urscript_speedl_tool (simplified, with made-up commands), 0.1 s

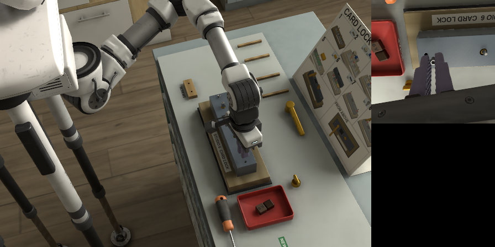R 55 1034 746, -1 100 1, -41 -1 91, 8. Base. Camera 2013, -7 77 64, 100 10 0

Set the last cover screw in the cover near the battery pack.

speedl(in_tool([0.000, -0.014, 0.001, -0.01, 0.01, -0.05]), a=5)
rq_move(255)
set_base([0.000, 0.000, 0.00])
